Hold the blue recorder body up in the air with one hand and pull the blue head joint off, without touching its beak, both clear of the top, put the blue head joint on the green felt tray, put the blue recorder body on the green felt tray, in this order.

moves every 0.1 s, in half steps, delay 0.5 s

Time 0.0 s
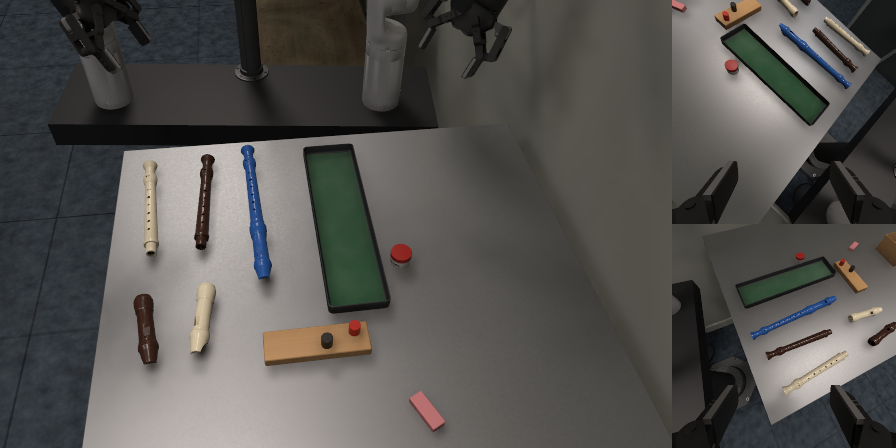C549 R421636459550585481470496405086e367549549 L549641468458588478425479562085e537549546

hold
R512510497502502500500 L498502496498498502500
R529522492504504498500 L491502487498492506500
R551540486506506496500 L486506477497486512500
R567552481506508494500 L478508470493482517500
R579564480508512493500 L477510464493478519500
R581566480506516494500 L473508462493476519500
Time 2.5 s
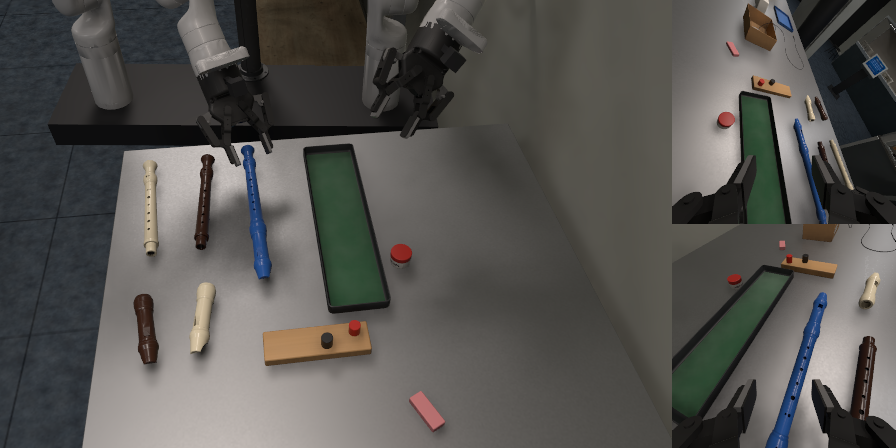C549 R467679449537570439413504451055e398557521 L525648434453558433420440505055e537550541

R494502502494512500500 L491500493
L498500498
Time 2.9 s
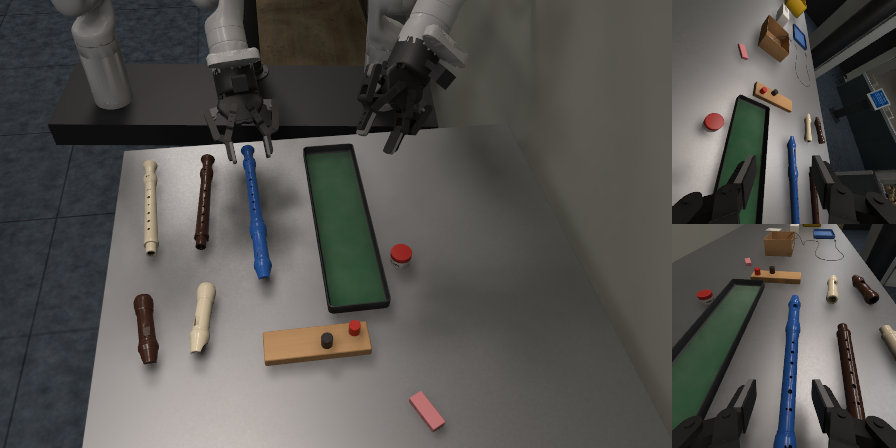C549 R466681451520562424403501475055e412562525 L519650426460555427428432488055e536550539

R502510494
R503522486
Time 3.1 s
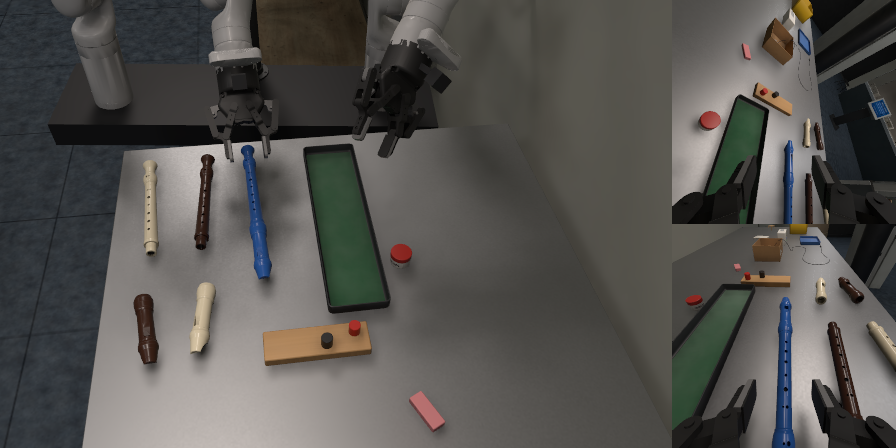C549 R464681451515559421402500482055e418564526 L518650425463555425431430483055e535550539

R504534478
R506536475
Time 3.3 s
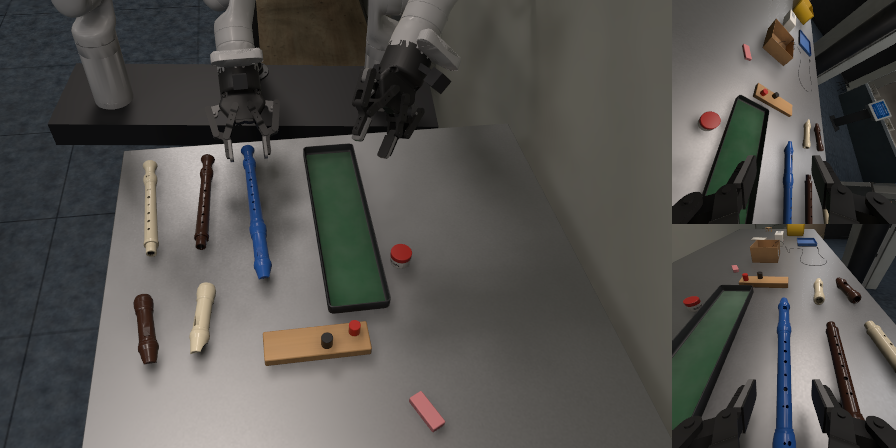C549 R465681451515559420402500482055e418564526 L518650425463555425430430483055e535550539

R504538478
R503532482500500500481
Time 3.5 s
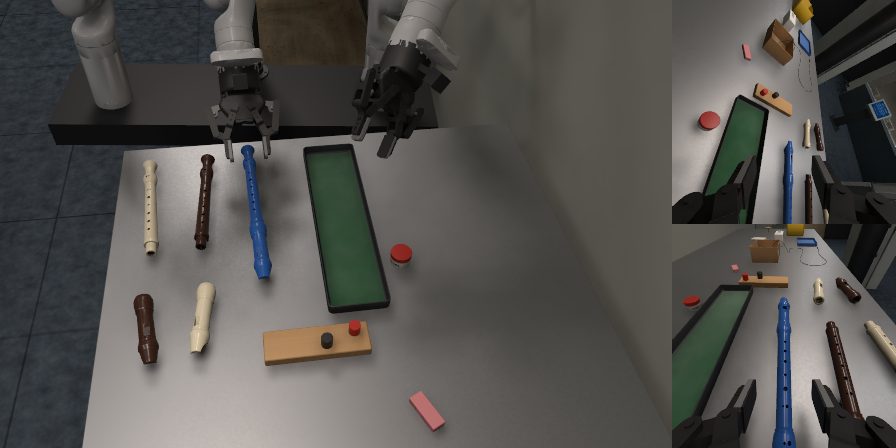C549 R465682451515559420402500482055e419565526 L518650425463555425430430484055e535550539

R503522490
R502512494
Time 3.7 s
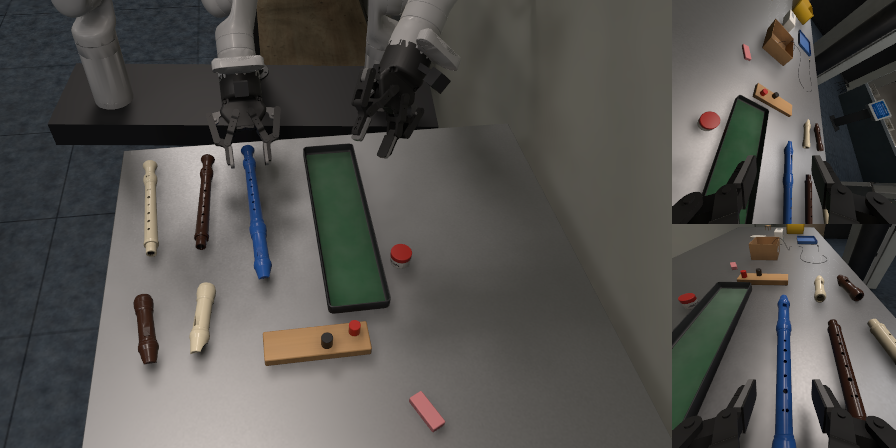C549 R465685449514559420402500482055e422567524 L518650425463555425430430484055e535550539

R500506496
hold
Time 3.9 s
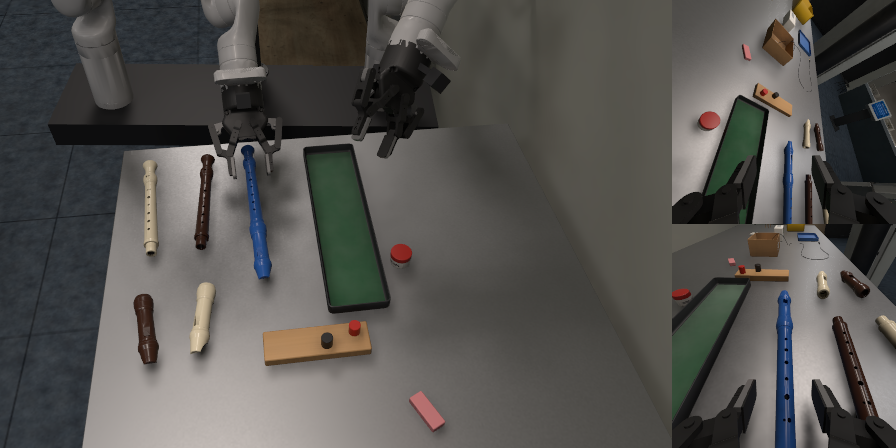C549 R466689446514559420402500482055e423569522 L518650425463555425430430484055e535550539

hold
R500500502500500500464
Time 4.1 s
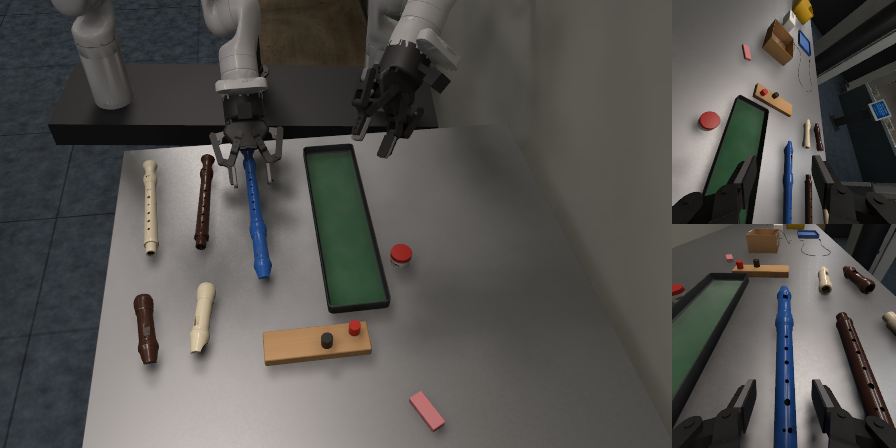C549 R466692445514559421402500482055e426572520 L518650425463555425430430484055e535550539

hold
hold
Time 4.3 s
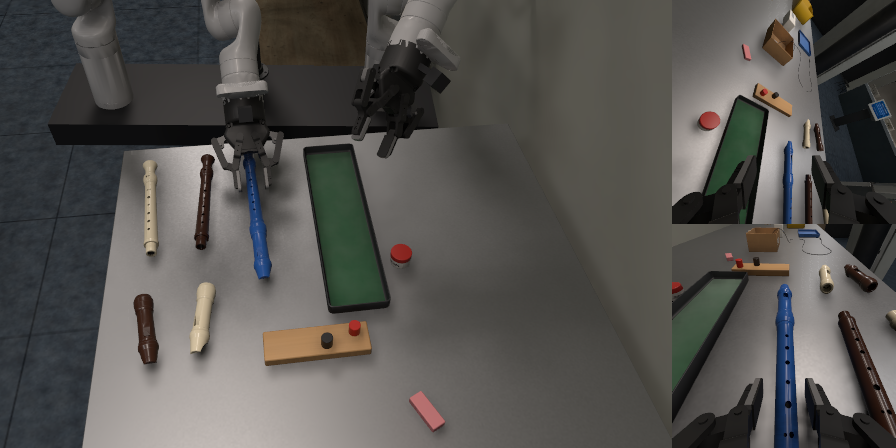C549 R466693444514559421402500482036e427573519 L518650425463555425430430484055e535550539

hold
hold
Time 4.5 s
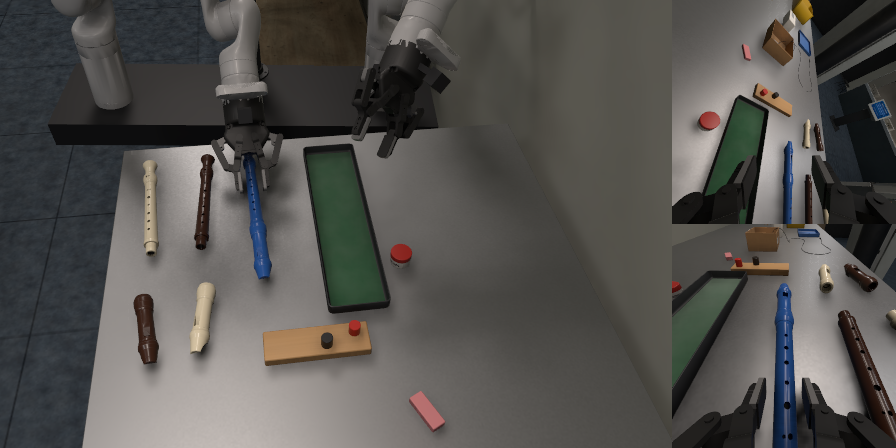C549 R466693444514559420402500482036e427573518 L518650425463555425430430484055e535550539

hold
R502480500502500496500
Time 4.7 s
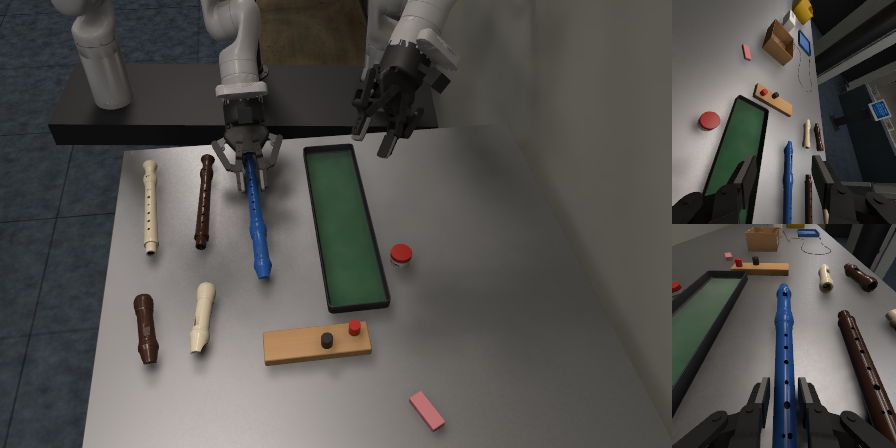C549 R466693444514559420402500482022e427573518 L518650425463555425430430484055e535550539

R502456500505502490500 L498500498
R504434500509504483500 L486504497
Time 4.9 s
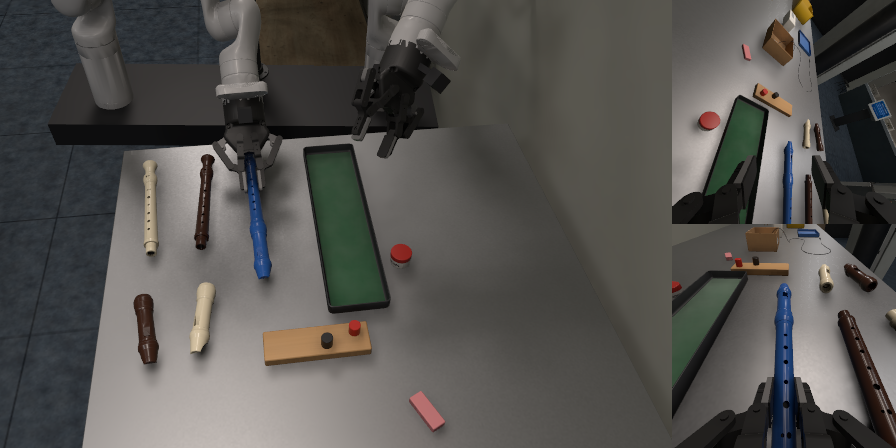C549 R466693444514559420402500482019e427573519 L518650425463555425430430484055e535550539

R508426501510504479500 L469508492
R516424505510506473500 L453512490500500498500
R518434503512506471500 L443512486500500496500
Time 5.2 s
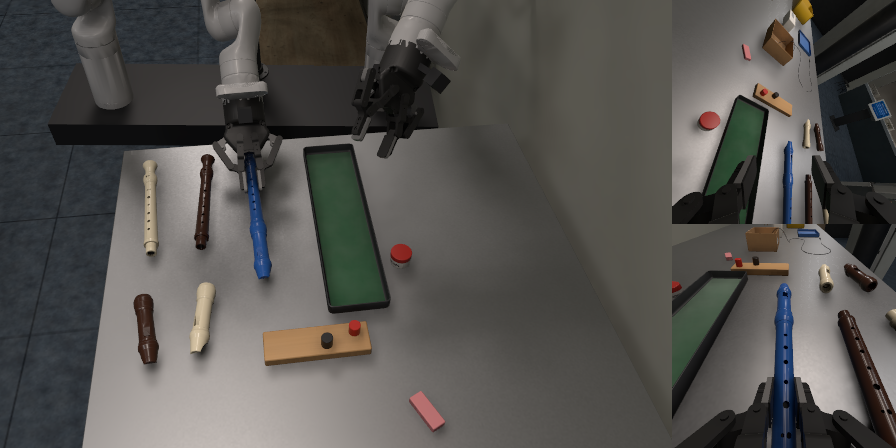C549 R466693444514559421402500482019e426572519 L518650425463555425430430484055e535550539

R520446504512506469500 L435516485500500496500
R520452502511506467500 L432514483500498496500
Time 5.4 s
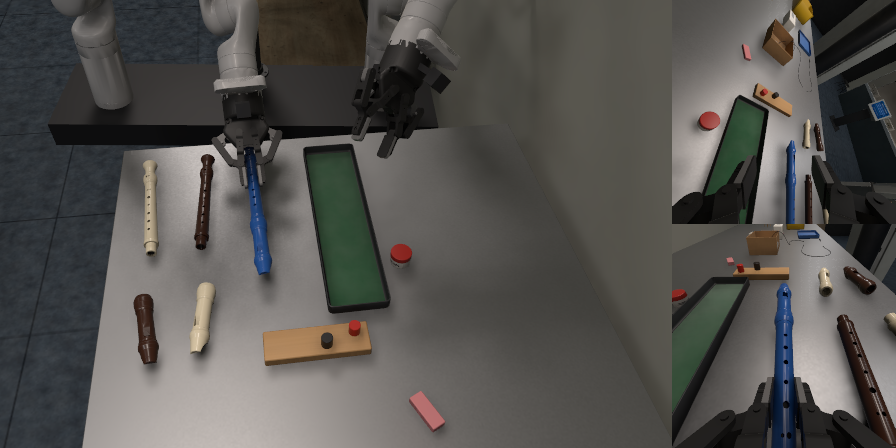C549 R466687444516560422402505483019e419567521 L517650425463555425430430484055e535550538

R522460504510506469500 L433516485500500496500
R518466501508506471500 L435514487500500496500
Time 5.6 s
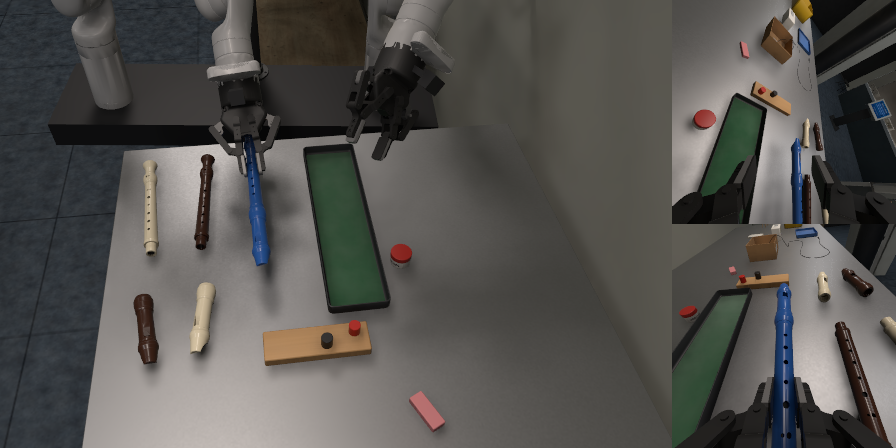C549 R467680445519561423402512485019e415564522 L514651424462555425430430484055e535550537

R518476503506504475500 L451514490
R512484501505502484500 L463506491498500498500
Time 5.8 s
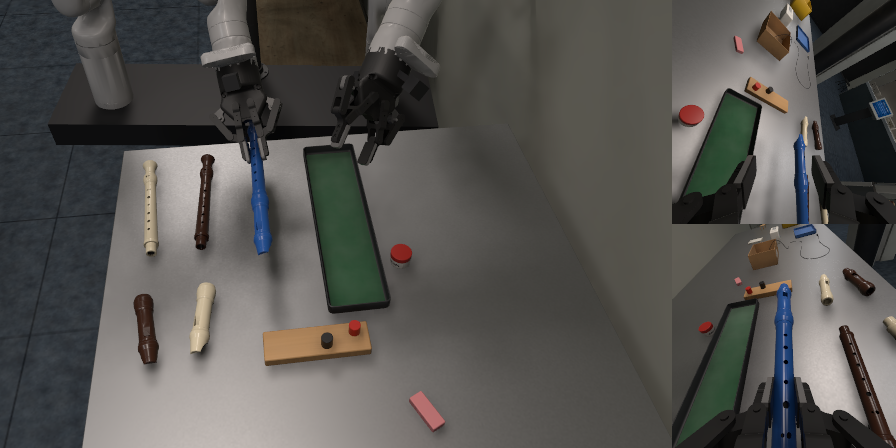C549 R469673445524562426404524488019e408560525 L508652422463555425429431484055e533550536

R508490501503500492500 L483502493
L494502498
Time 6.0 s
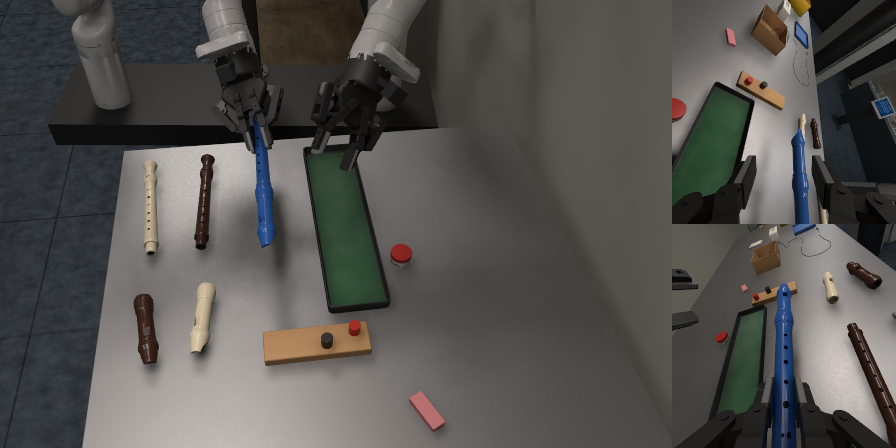C549 R472667445532562428408539493019e401557527 L499654420464556425428432484055e530551532

hold
L500500502
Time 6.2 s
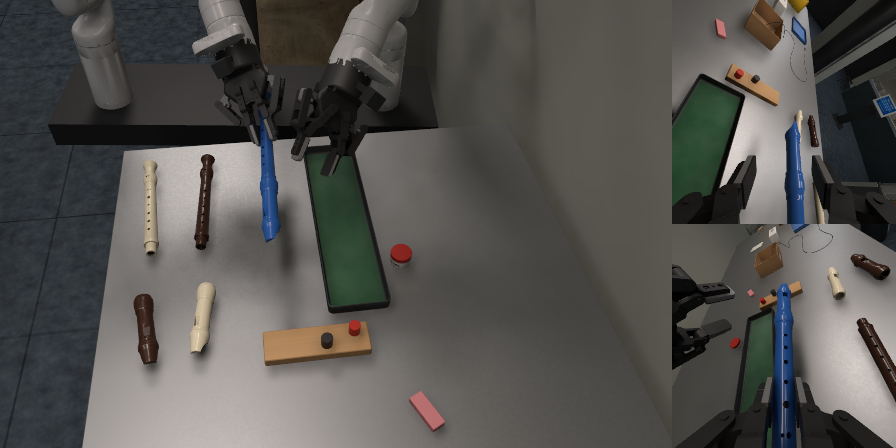C549 R474663446536561429413549497019e398556527 L492656419465557425427433483055e526552529

hold
L500500498
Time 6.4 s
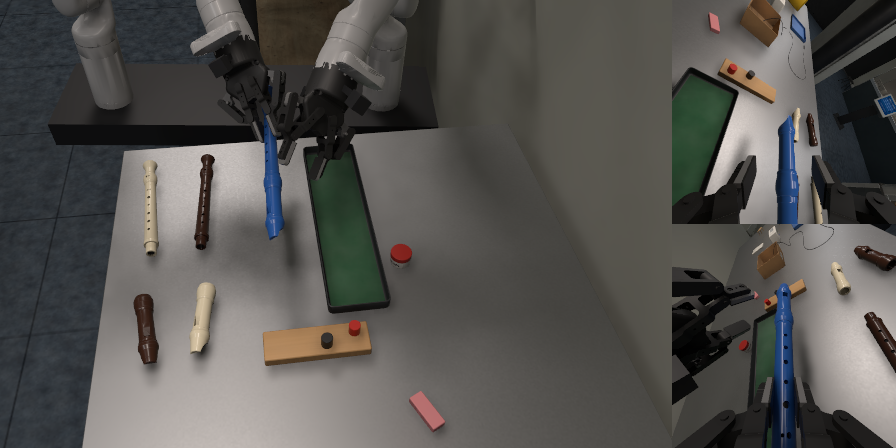C549 R475662446539560430415552498019e398556527 L489657418466556425427434484055e525552529

L493508492
L489518485
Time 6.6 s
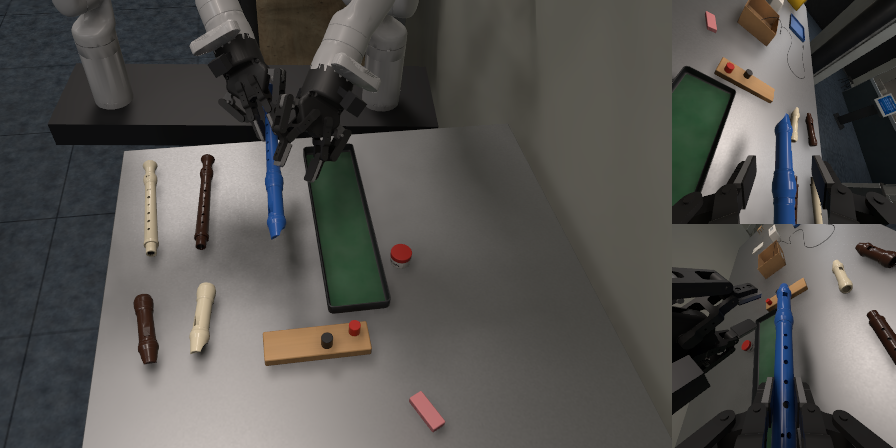C549 R476662446540560431415553498019e397556527 L488657418466556425427434484055e525552528

L480526479502500500500
L478530476
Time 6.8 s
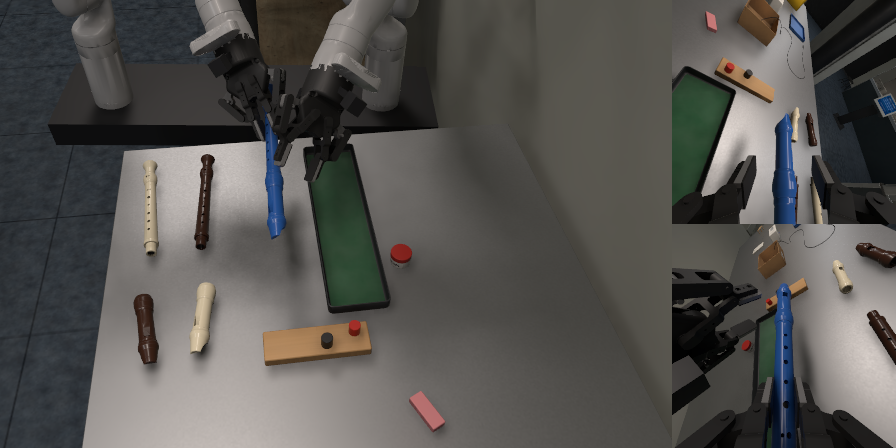C549 R476662446540560431415553498019e397556527 L488657418466556425427434484055e525552528

L478530478
L483524483500498500481
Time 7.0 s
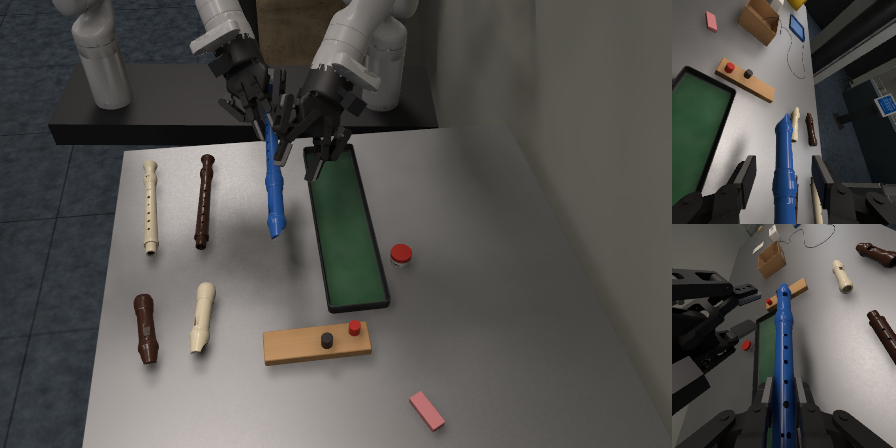C549 R476662446540560431415553498019e397556527 L488657417465556425427434484055e524553527

L485516489
L491512493
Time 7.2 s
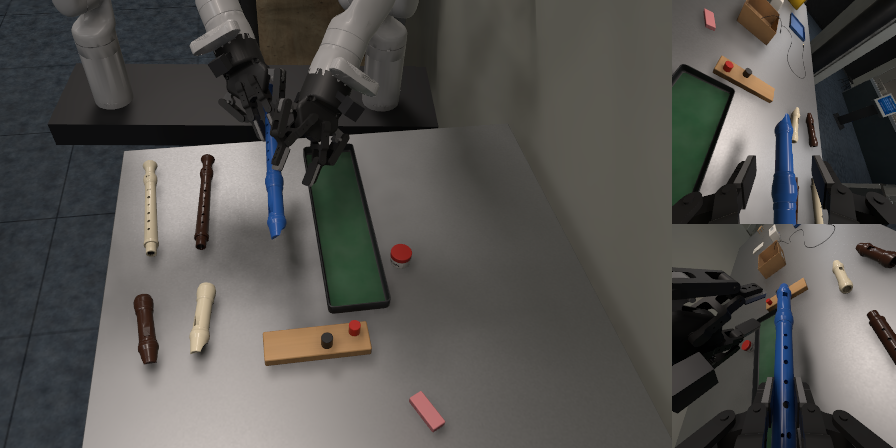C549 R476662446540560431415553498019e397556527 L487660415465556425427434484055e521554524

L498504496
hold
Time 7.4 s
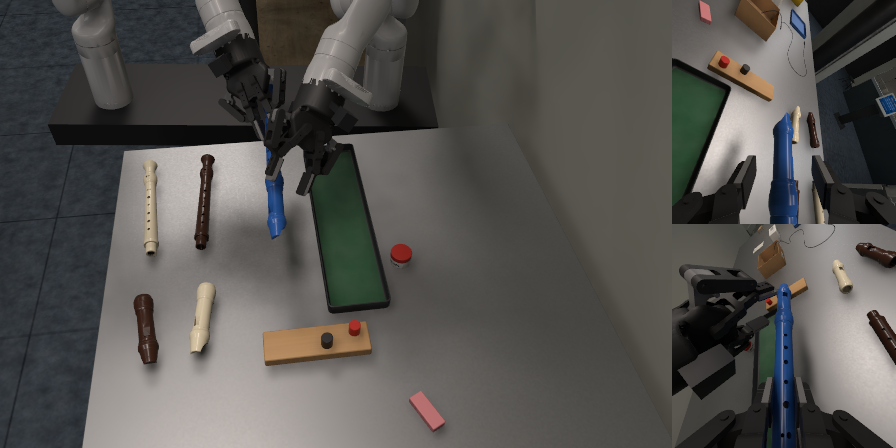C549 R476662446540560431415553498019e397556527 L484663413466557425427434483055e518556519

hold
L500500500
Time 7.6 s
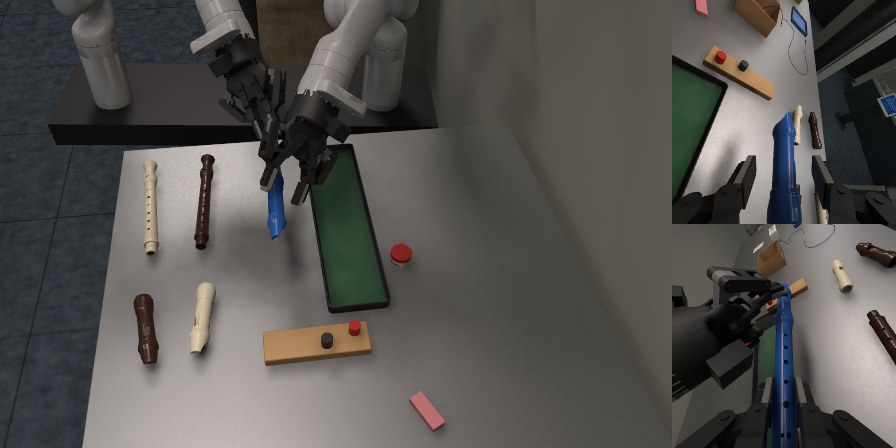C549 R476662446540560431415553498019e397556527 L482665411466557425427434483055e515557517

hold
hold
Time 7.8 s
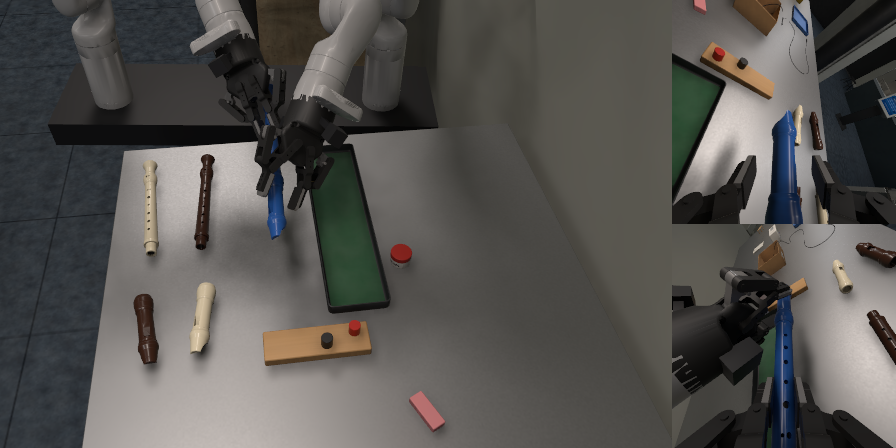C549 R476662446540560431415553498019e397556527 L482666410466557425427434483055e514558517

L500500500500500500460
L500500500500500500463
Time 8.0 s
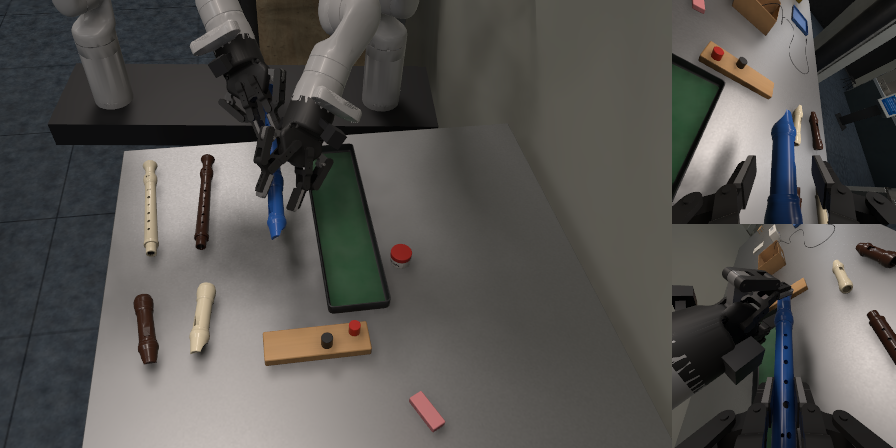C549 R476662446540560431415553498019e397556527 L481666410466557425427434483055e514558517

hold
hold
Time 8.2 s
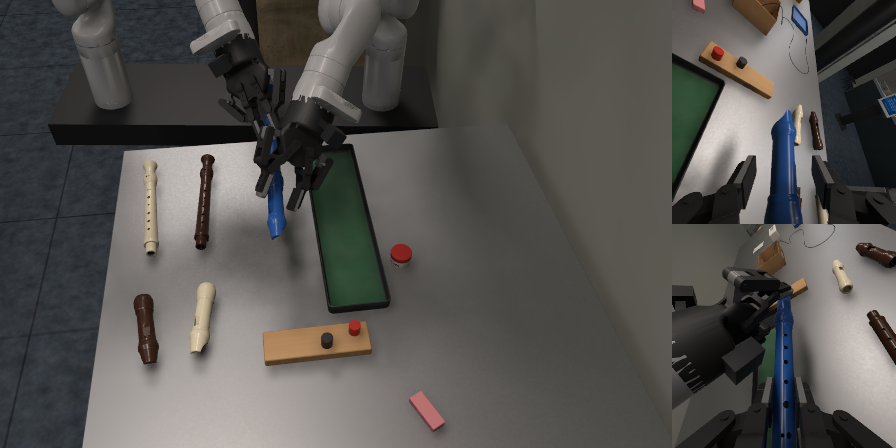C549 R476662446540560431415553498019e397556527 L481666410466557425427434483049e514558517

hold
hold
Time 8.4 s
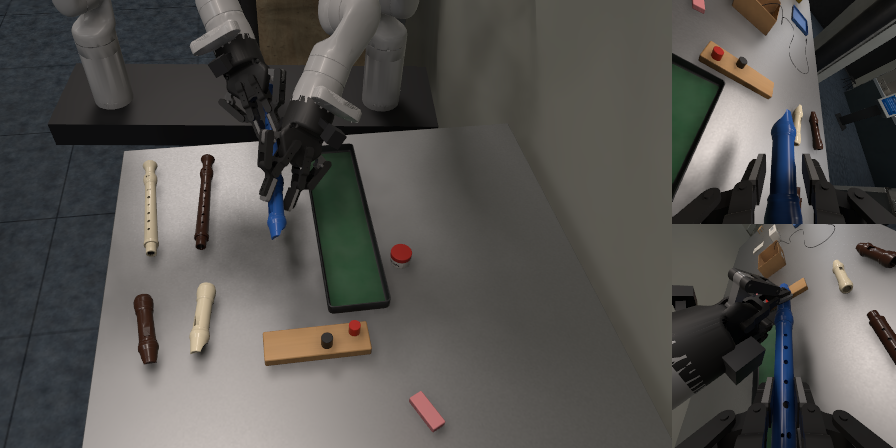C549 R476662446540560431415553498019e397556527 L481666410466557425427434483027e514558517

hold
R500498502 L500500496500502494500
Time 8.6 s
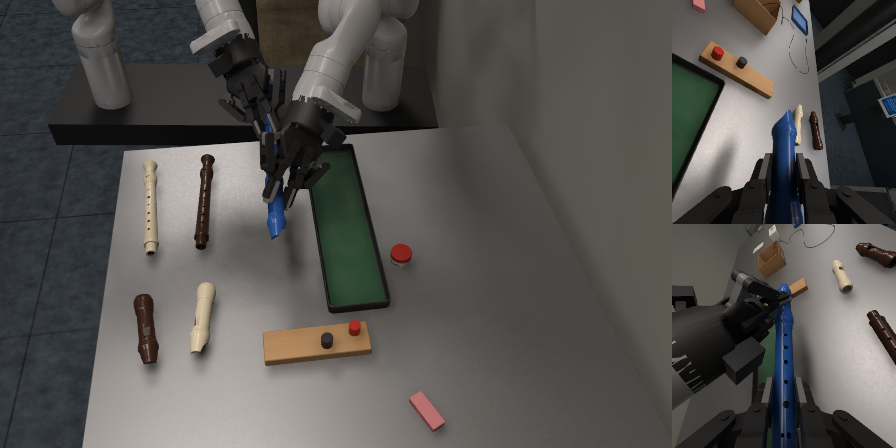C549 R476662446540560431415553498019e397556527 L481666410466557425427434483023e514558517

R498498504 L501502492501502488500
R501498508 L503502488503502484500
R501498512 L505502486501502482500
R501498516 L506500479501500482500
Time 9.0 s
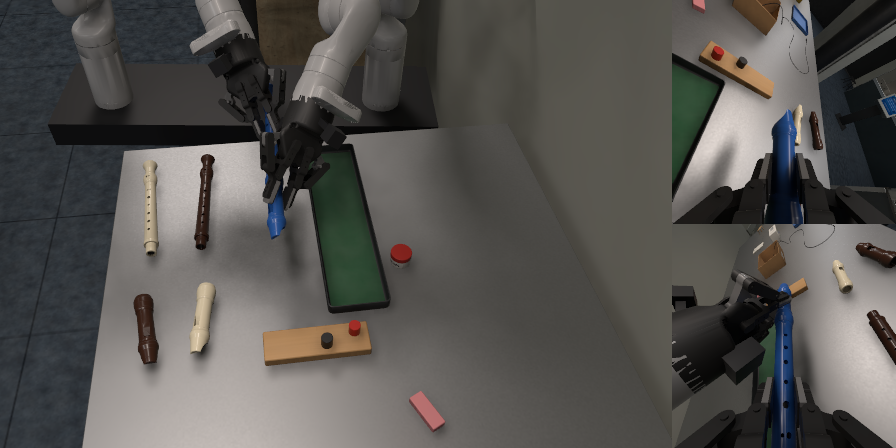C549 R476662446540560431415553498019e397556527 L481666410466557425427434483023e514558517

R502498522500498500500 L508502475501500482500
R504498526 L510502471501500482500
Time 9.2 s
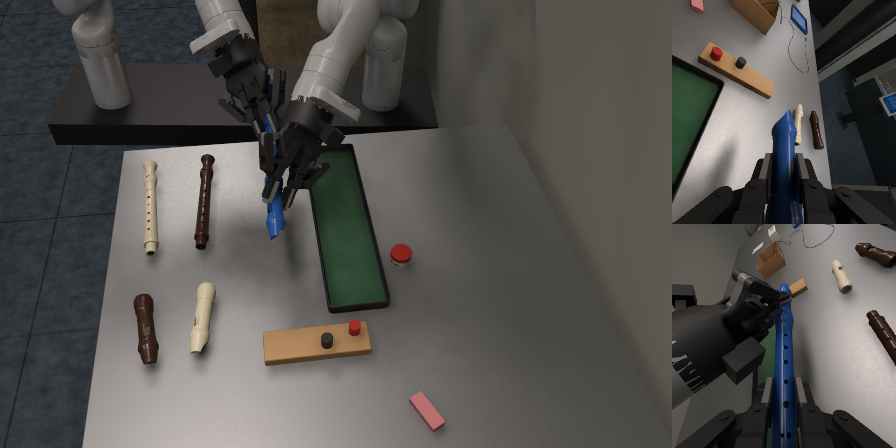C549 R475662446539560430416553498019e397556527 L481666410467558425425436484023e514558517

R506500530 L512502469499500482500
R501500518 L502500478499502486500
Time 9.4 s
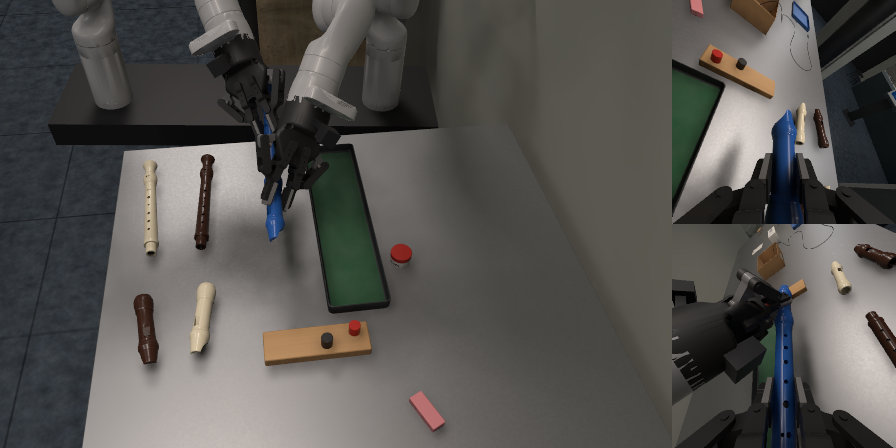C549 R475662445539560430416554499019e397556527 L481667410469561427421440484023e514557517

R496498504 L499500486501502488500
L501500490501500490500
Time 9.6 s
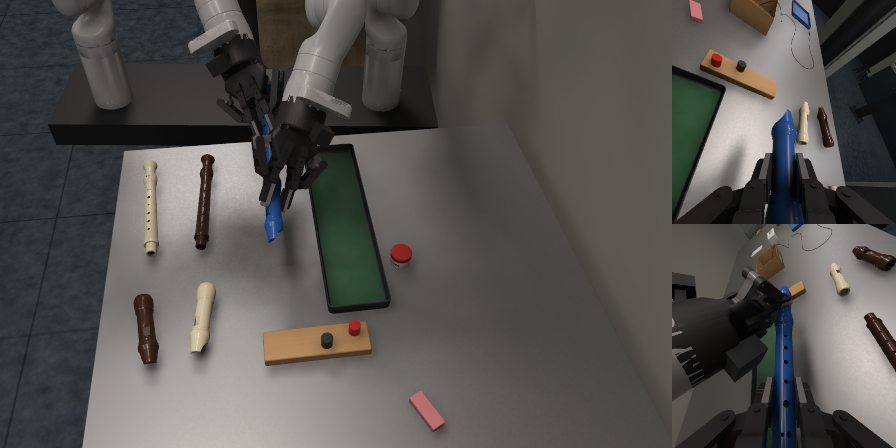C549 R475661445539560429416553499019e397556527 L480667409473563428418446484023e513557518

R500500504 L503502492
L500502496500500498500
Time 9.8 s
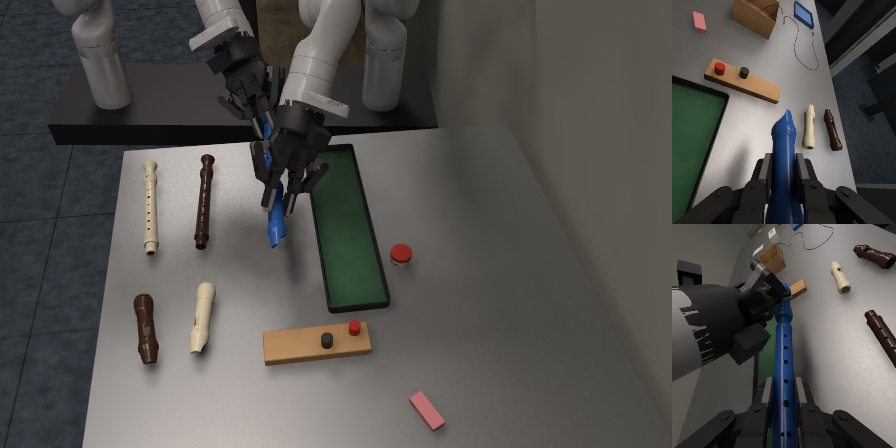C549 R476661449540560430416554498019e397555528 L482667405478565428413453484023e511558516

hold
hold
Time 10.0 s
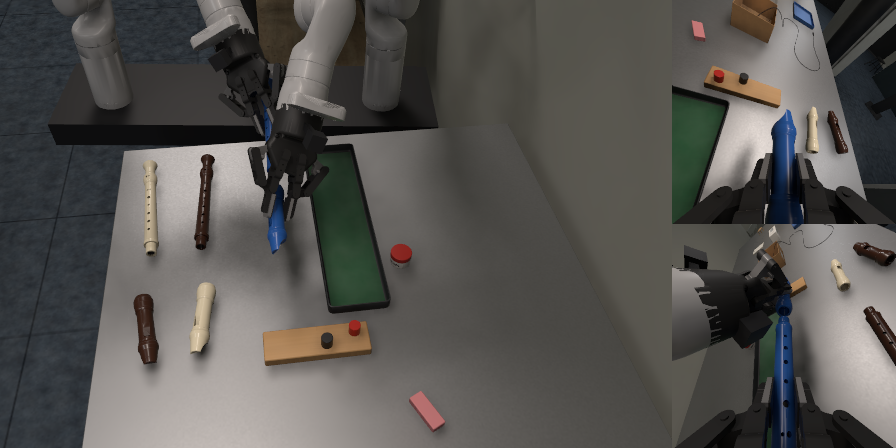C549 R475661449540560430416554498019e396555529 L481667404480567428411457485023e510559516

hold
L518498499499500492500
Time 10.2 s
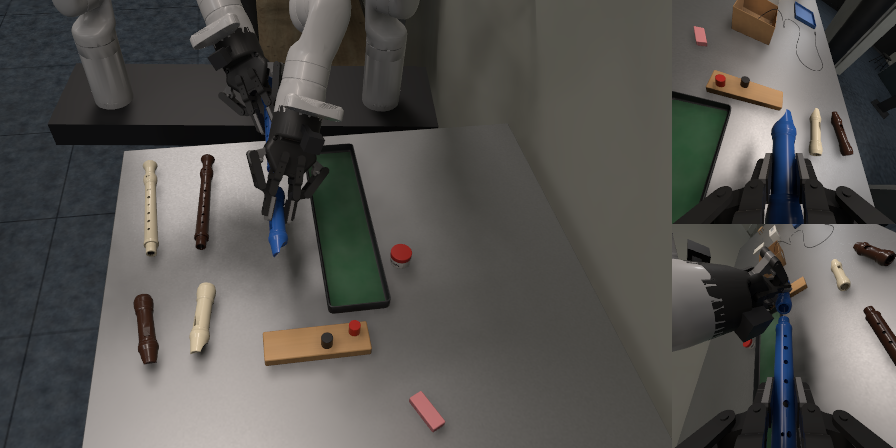C549 R475661449540560430416554498019e396555529 L482667403482567428410459484023e510559516

L540498497497500482500
L562498495494500474500
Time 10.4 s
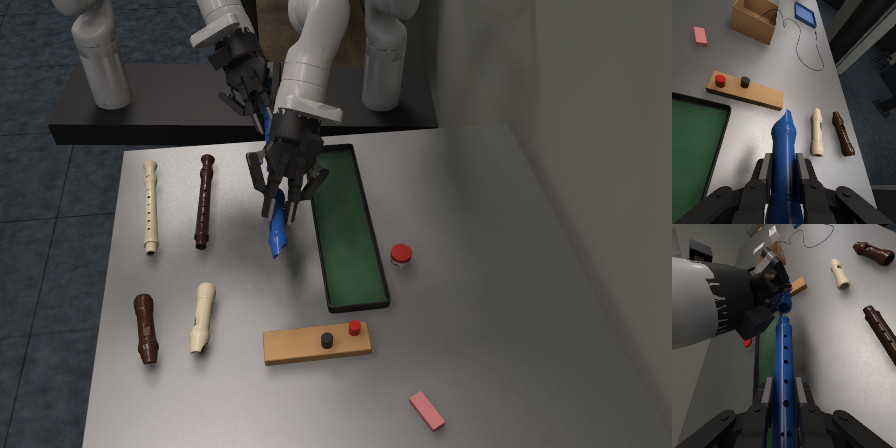C549 R475661450540560430416554498019e396555529 L482667402482567428410460484023e509559515

L576502494494500468500
L582510492493498466500
L576520492493498466500e420532500
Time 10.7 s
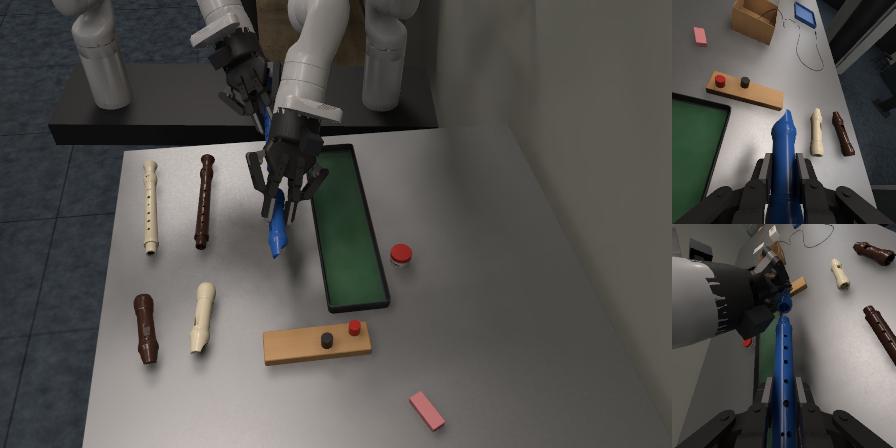C549 R475661450540560430416554498019e396555529 L482667402482567428410460484023e509559515

L562540495496498470500e403548487
L562560493494498472500e383572471
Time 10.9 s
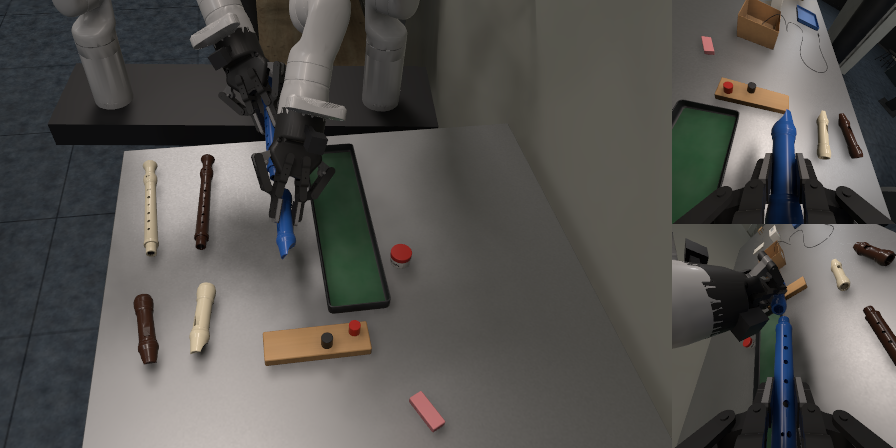C549 R475661450540560430416554498019e396555529 L488667402488567427407468485023e506559517

L542570497495500484500e391580464
L516566497497500492500e415576464
